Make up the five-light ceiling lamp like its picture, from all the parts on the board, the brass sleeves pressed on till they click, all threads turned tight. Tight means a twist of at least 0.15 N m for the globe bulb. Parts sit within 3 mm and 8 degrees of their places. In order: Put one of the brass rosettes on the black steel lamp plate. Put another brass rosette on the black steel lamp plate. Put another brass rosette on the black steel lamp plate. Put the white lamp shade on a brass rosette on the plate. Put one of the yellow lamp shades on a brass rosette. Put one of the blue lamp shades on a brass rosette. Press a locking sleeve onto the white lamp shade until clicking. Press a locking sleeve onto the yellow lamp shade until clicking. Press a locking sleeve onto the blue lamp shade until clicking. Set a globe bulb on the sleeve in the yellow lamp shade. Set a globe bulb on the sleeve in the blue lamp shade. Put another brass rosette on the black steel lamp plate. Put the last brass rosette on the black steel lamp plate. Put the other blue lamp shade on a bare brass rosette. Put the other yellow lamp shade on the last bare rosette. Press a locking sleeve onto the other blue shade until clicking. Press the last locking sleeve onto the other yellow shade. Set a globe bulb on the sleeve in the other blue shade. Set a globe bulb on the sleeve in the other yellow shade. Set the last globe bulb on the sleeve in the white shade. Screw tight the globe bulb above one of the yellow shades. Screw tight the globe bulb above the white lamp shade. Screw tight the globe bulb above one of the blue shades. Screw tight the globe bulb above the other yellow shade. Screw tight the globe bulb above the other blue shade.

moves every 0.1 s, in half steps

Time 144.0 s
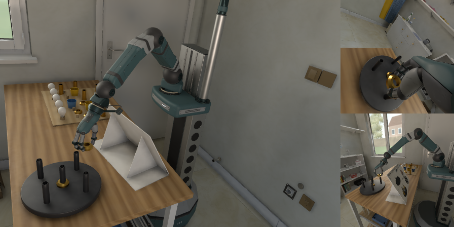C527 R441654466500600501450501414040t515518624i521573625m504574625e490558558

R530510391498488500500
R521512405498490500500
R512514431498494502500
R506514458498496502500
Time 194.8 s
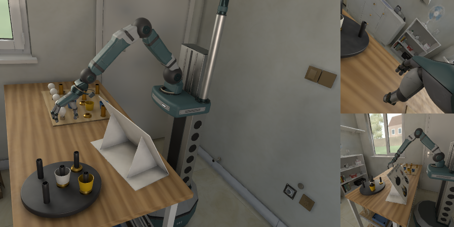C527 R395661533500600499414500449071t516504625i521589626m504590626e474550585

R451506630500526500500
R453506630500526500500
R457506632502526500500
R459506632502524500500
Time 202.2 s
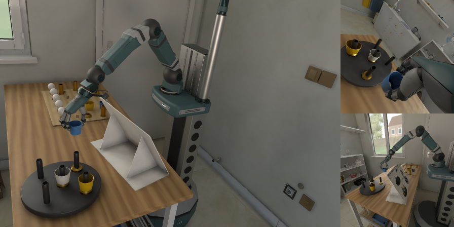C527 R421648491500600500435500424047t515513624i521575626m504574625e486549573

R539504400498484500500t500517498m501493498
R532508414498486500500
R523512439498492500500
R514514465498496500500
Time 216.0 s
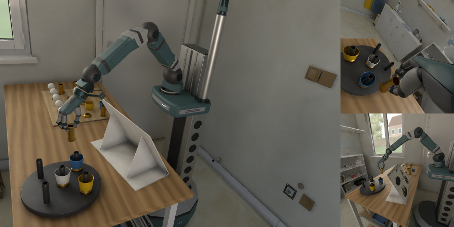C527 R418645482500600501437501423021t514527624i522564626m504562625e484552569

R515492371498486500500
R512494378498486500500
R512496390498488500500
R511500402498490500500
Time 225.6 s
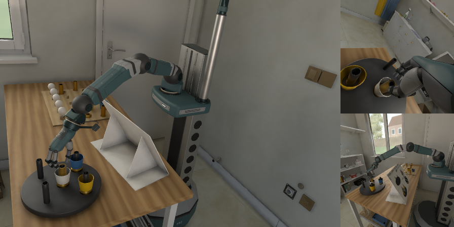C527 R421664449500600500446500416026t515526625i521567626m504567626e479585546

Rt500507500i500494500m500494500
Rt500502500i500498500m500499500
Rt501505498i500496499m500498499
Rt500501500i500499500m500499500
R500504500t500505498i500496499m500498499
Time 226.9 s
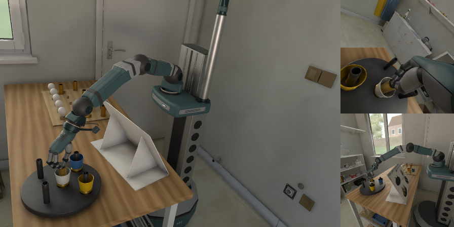C527 R421666449500600499445499416002t515541622i521556623m504560625e479586546

R500488504t500490503i501507503
R500486502t500490502i500506502
R500490502t500495501i500501500
Rt500499500
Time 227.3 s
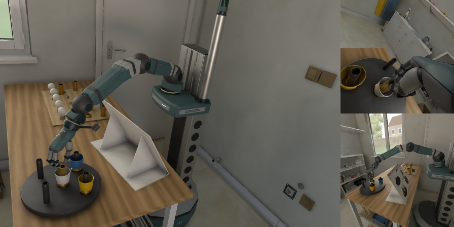C527 R421664449500600500446500416015t515531624i521562626m504561625e479585547

Rt500501500
Ri500499500
Rt500490500i500511500m500512500
hold
Rm500509500
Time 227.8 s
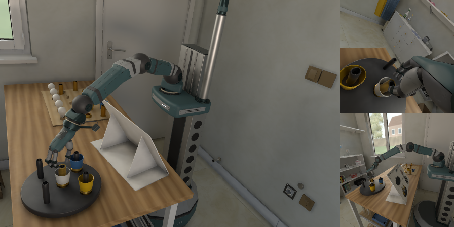C527 R421664449500600500446500416032t515524624i521571626m504571625e479585547

hold
hold
hold
R500506500
R500518500
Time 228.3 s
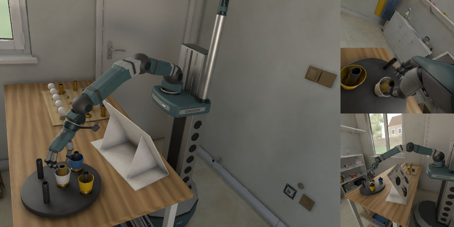C527 R421665449500600500446500416036t515522624i521573626m504572625e479585546

R500526500
R500528500
R500522500
hold
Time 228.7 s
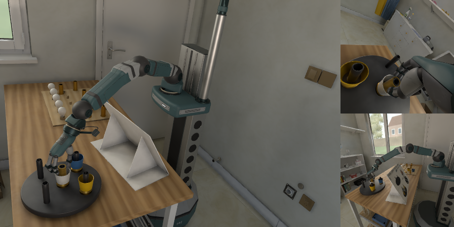C527 R421670449500600500446500416036t515522624i521573626m504572625e479588546

hold
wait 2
Rt500506500i500494500m500495500
hold
Rt500506500i500494500m500495500
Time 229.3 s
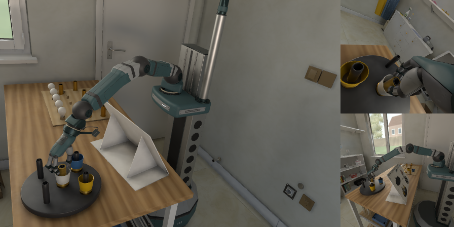C527 R421670449500600500446500416029t515525625i521568626m504569625e479588546

R500500500t500499500i500494500m500495500
Rt500499500i500494500m500495500
Ri500494500m500495500
Ri500499500m500495500
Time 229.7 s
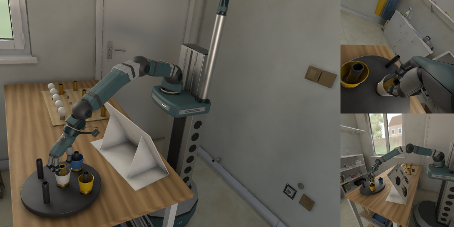C527 R421670449500600500446500416024t515524625i522563626m504562626e479588546

Rt500503499i500497499m500499499
Rt501509498i499494498m500499499
Rt501513497i499491497m500497498
Ri499491497
hold
Rt501512497
R500494502
R500488502i500491497
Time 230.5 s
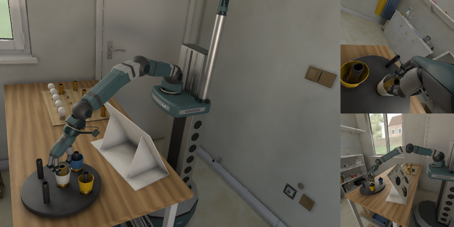C527 R421670449500600500446500416021t515526624i521562626m504563625e479588546

R500488500t501513497i499490497m501495498
hold
hold
Rt501510498i500492498m500497499
Rt500503499i500497499m500499499
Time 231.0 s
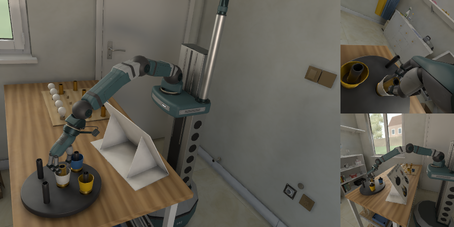C527 R421669449500600500446500416022t515526624i521562626m504563625e479588546

Rt500499500i500501500m500501500
Rt500497500i500504500m500503500
R500498502t500496500i500506500m500505500
Rt500490500i500513500m500512500
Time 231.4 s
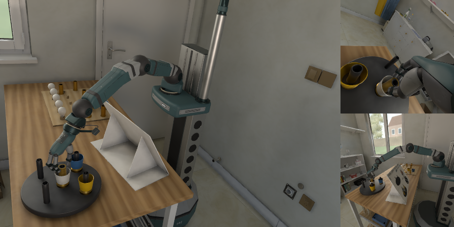C527 R421668449500600500446500416030t515522624i521567626m504567625e479587546

Rt500494500i500510500m500510500
Rt500498500
hold
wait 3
R500498500
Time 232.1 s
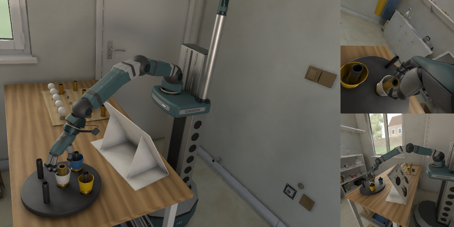C527 R421668449500600500446500416042t515518624i521576626m504575625e479587546

R500488500
R500474504
R493462522500502500500
R486456545500506500500
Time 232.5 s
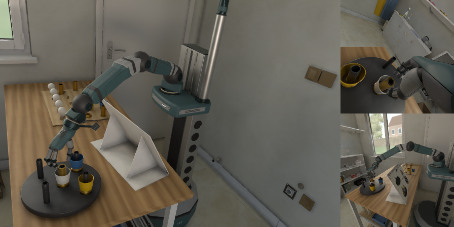C527 R420662452500600500445500417042t515518624i521576626m504575625e479583547

R478466575500510500500
R471482599500512500500
R466494612502514500500
R462498620502516498500
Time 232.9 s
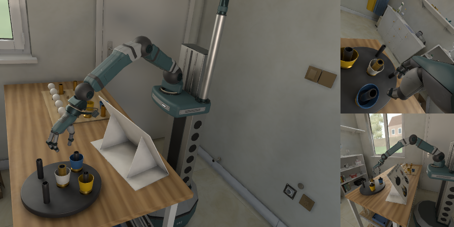C527 R414659473500600499437499422042t515518624i521576626m504575625e479567558

R460500624502518498500
R459502628500520500500
R459504630500520500500
R459504630502520500500
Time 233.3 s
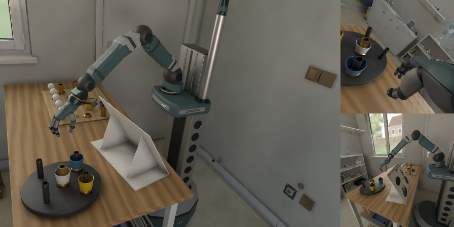C527 R406659500500600499426499432042t515518624i521576626m504575625e477557570

R457504630502522498500
R457506630502522498500
R457506630502522500500
R457506630500524500500
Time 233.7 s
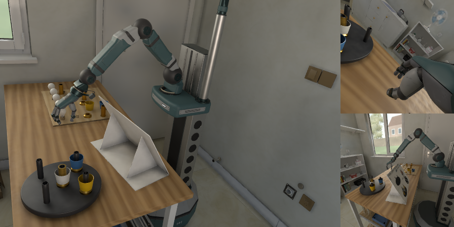C527 R397661527500600499416500446042t515518624i521576626m504575625e475551581

R459506630500524500500
R459506632502524500500
R459506634502524500500
R459506632502526500500
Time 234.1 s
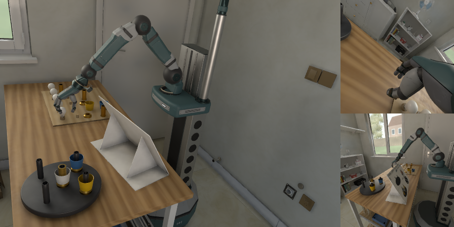C527 R389662554500600499408500462042t515518624i521576626m504575625e473548592

R459506632500526500500
R461506632500526500500
R461506634502526500500
R461506634502526500500
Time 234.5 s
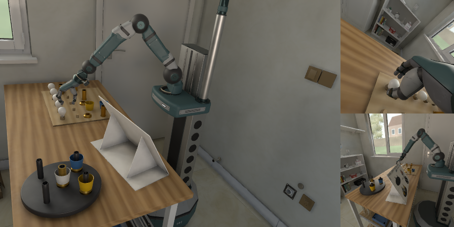C527 R381663577500600499402500478042t515518624i521576626m504575625e470548602

R463506634502526500500
R463504634500526500500
R465504634500526500500
R465504634502524500500
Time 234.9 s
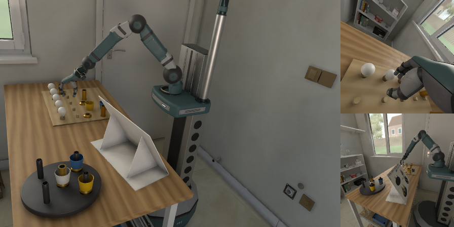C527 R373664608500600499400500500042t515518624i521576626m504575625e466550612

R467504634502522500500
R467504634502524500500
R469504635500522502500
R471504635502522502500
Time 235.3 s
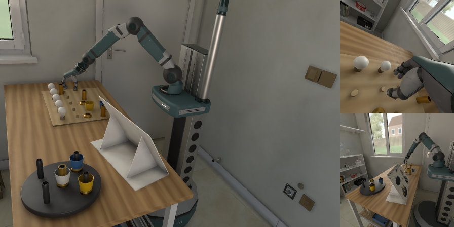C527 R365665636500600500401500517042t515518624i521576626m504575625e462555623

R471500635502522500500
R471500635500520500500
R473502633502520500500
R475502629502518502500
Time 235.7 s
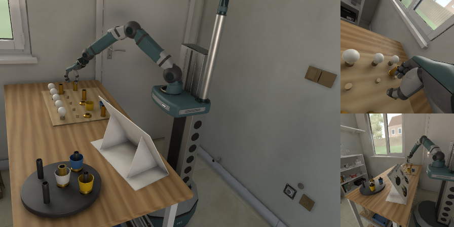C527 R359665664500600500405500531042t515518624i521576626m504575625e458563634

R480500623502518502500
R482498617500516500500
R485500605500514500500
R487502593502512502500
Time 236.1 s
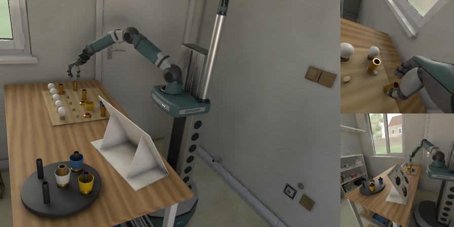C527 R355665687500600499409501542042t515518624i521576626m504575625e455573644

R493504568502508502500
R498506542
R499506518500502500500
hold
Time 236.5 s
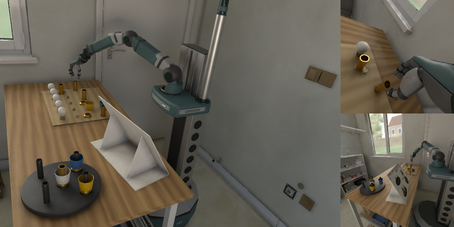C527 R354667695500600500411501545042t515518624i521576626m504575625e453578649

hold
hold
R498510500502500502500
R496524500
R496542500
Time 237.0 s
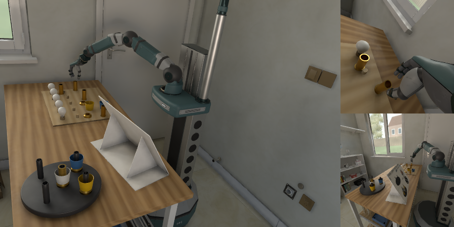C527 R353669695499600500411499545042t515518624i521576626m504575625e453580649

R496552500
R498544500
R500530500
R500514500
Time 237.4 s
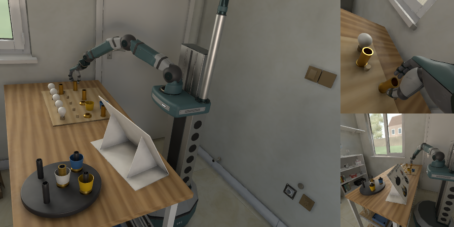C527 R353678695499600500411499545042t515518624i521576626m504575625e451585650

R500506500
hold
hold
Rt500507500i500493500m500495500
hold
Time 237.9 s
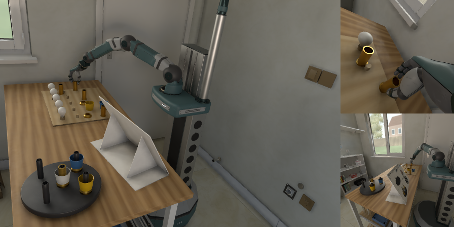C527 R353679695499600500411499545040t515519624i521574626m504575625e451586650

Ri500493500m500495500
Rt500505500i500493500m500495500
Rt500504500i500493500m500495500
Rt500504500i500493499m500495500
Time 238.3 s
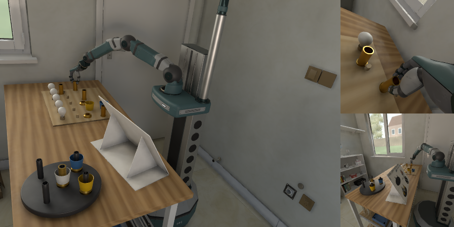C527 R353679695499600500411499545026t515526625i521566626m504568625e451586650

Rt500499500i500498499m500495500
Rm500495500
Rm500495500
Rm500495500
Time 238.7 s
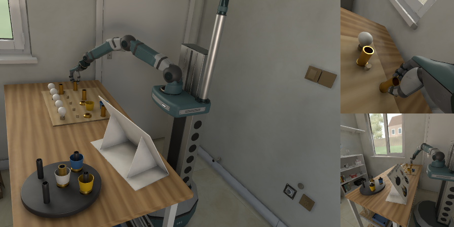C527 R353679695499600500411499545025t514524625i522564625m504562625e451586650

Rt501505499i499498500m500500499
Rt501511498i499495499m500499499
Rt501515497i499492498m500498499
Rt501515496i500491497m500496498
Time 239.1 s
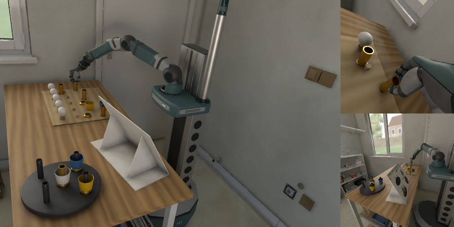C527 R353679695499600500411499545022t515526624i521564626m504562625e451586650

R500498498i500490497m500494498
R500488498
R502474494500498500500t501514497
R512464471500496500500
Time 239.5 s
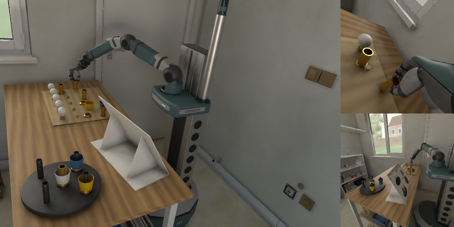C527 R353676694499600500410499545021t515526624i521564625m504561625e451584650

R521460441500492500500
R528466415500490500500
R533474400500488498500
R538480388500486498500
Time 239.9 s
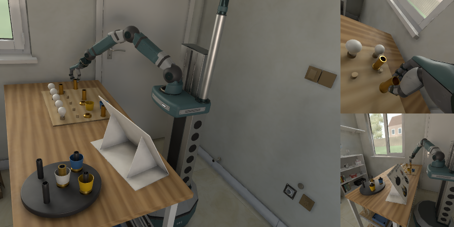C527 R359669678499600501408499538021t515526625i521564625m504561625e456569642

R540480380500484498500
R542482376500482498500
R541484374498482498500
R541486372498482498500
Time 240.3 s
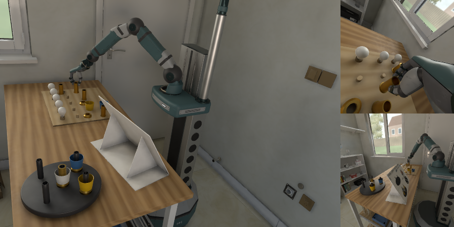C527 R368665653499600501403499526021t515526625i521564625m504561625e462556631

R541486372500480500500
R543488372500478500500
R543488372498478498500
R543488370498476498500
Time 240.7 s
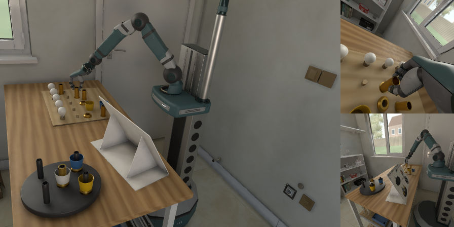C527 R378662627499600501401499511021t515526625i521564625m504561625e469548620

R541488370500476498500
R543488368498474498500
R543488368498474498500
R543486368498474500500
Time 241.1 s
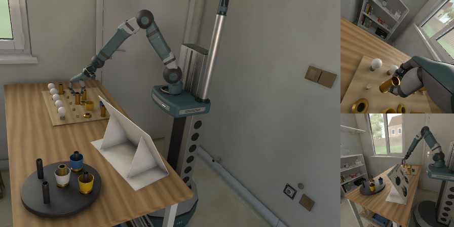C527 R387660601499600501400499492021t515526625i521564625m504561625e476543611

R543488368500472500500t500514496
R543488370500472498500
R543488368498472498500
R545486368498472498500
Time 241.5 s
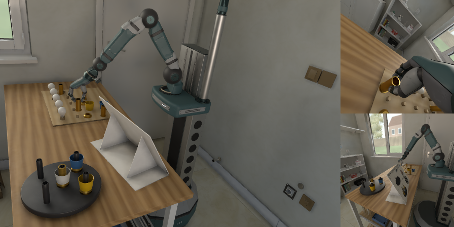C527 R397657575499600501404499472021t514526624i521564625m504561625e481540602

R545488366500472500500
R545488368500472500500
R547486366498472500500
R547486366498472500500
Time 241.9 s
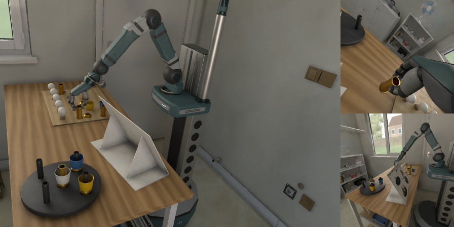C527 R406654548499600500412500453021t514526624i521564625m504561625e485540594

R547486368500472498500
R547486368500474498500
R547488368498474500500
R547488368498474500500
